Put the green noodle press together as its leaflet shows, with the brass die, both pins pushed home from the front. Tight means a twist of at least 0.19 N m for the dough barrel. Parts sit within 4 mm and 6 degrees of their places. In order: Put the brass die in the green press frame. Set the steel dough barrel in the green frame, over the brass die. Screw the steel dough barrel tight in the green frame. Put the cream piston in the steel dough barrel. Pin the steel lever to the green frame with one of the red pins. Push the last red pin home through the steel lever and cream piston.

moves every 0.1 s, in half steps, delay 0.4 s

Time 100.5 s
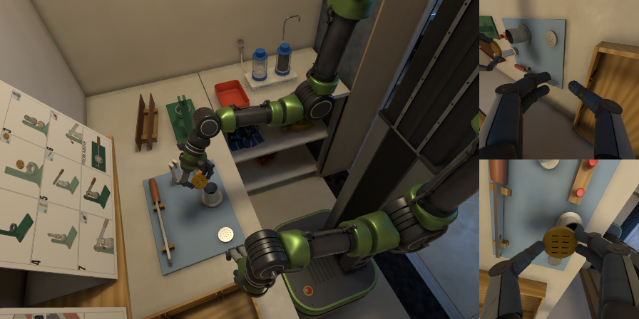C553 R462706395501600499574500567046t500469644i512531646m488532646e558656429 L494701315463580546522556420028t500523645i512478647m488478647e594656324

R485432656502530501500
R480434657502530501500
R473438658502528501500
R468442658503528499500
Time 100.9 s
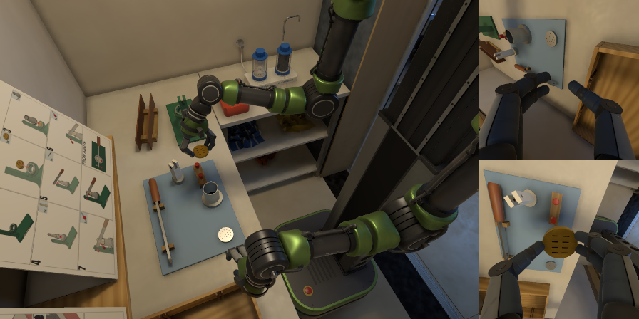C553 R462694419501600499584500554046t500469644i512531646m488532646e561656430 L494701315463580546522556420028t500523645i512478647m488478647e594656324

R463450660503526499500
R458458660503526499500
R454468660502526501500
R449478660502524501500
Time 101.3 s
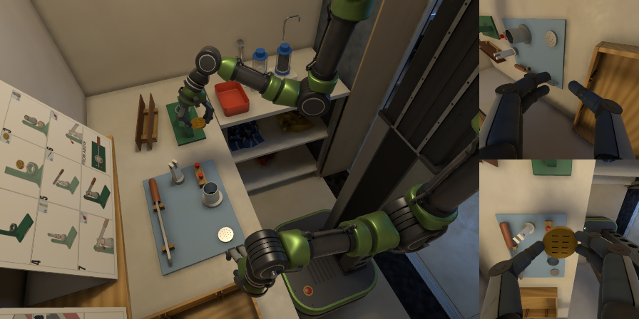C553 R458685444501600499592500540045t500469644i512531646m488532646e554656433 L494701315463580546522556420028t500523645i512478647m488478647e594656324

R443496655502522501500
R437516650503518499500
R432546632503514499500
R431578607
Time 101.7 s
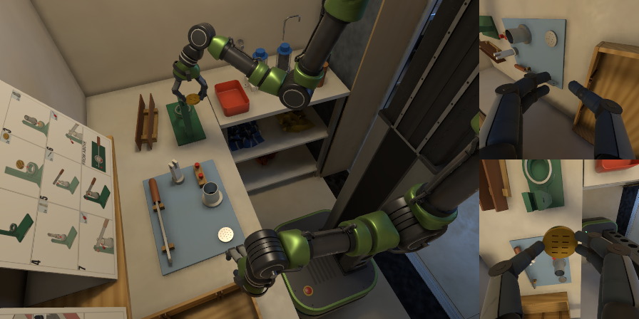C553 R451680469501600499596499527045t500469644i512531646m488532646e542653441 L494701315463580546522556420028t500523645i512478647m488478647e594656324

R438608572
R449630535
R465630503
R479616483
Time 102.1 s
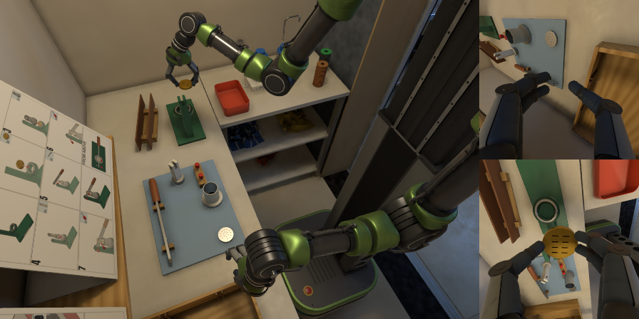C553 R441686491502600499598498518045t500469644i512531646m488532646e529647451 L494701315463580546522556420028t500523645i512478647m488478647e594656324

R488592474
R495568475
R498544481
R502524487
